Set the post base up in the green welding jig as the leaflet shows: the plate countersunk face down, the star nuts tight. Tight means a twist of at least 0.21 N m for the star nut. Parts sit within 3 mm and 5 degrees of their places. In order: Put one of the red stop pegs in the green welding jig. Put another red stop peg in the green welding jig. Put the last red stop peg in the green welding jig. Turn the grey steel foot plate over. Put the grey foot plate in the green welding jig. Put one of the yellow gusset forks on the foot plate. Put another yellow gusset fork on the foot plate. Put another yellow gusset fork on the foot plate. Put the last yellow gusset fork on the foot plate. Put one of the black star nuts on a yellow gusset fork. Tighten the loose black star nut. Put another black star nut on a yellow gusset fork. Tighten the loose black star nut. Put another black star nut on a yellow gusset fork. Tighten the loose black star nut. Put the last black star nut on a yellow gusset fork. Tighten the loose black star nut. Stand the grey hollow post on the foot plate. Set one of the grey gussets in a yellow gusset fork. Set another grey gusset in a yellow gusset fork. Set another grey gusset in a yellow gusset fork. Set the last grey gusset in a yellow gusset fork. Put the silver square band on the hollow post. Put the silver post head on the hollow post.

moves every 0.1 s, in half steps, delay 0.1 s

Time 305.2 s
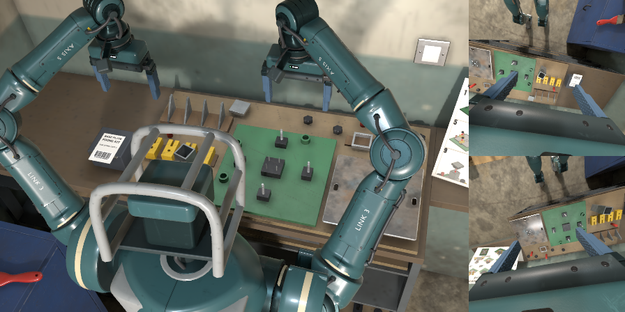C549 R515697451501600499405501532110e552676392 L426692462500600499405500531110e371669418

B546503504
B536502503
B525502502
B513501501
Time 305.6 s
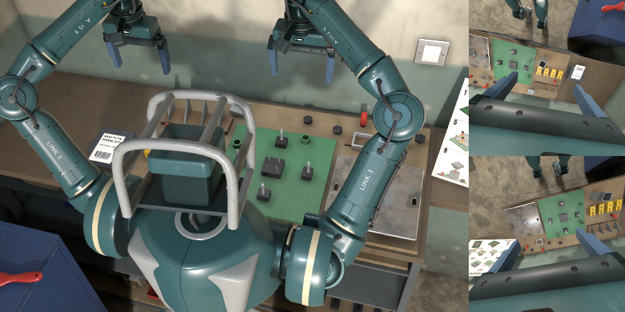C549 R518697470501600499405501531110e557676413 L430692480500600499404500530110e376669437

hold
hold
hold
hold
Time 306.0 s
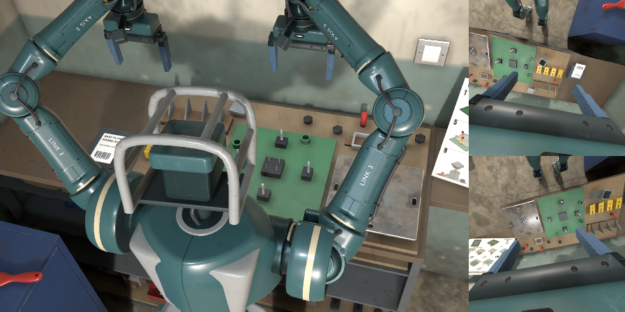C549 R518697471501600500405501531110e558676417 L430691481500600499404500529110e377669440

hold
hold
hold
R508516511503500500460e506500495
